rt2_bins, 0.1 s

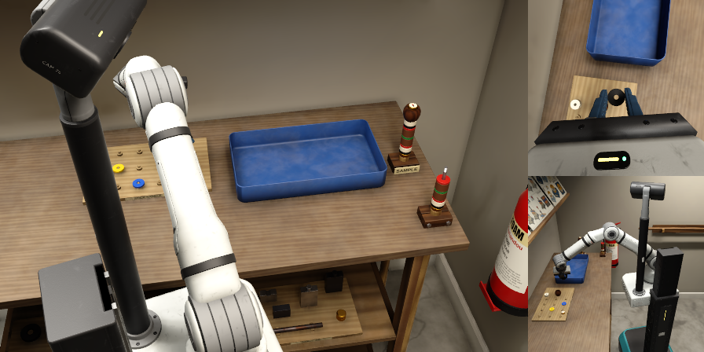R 164 649 151, 49 -1 -87, -2 -100 0, 31. Base. Camera -71 -582 1138, 25 69 -68, 93 -36 -2

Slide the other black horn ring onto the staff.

0 144 117 130 128 128 124 254 128 128 128
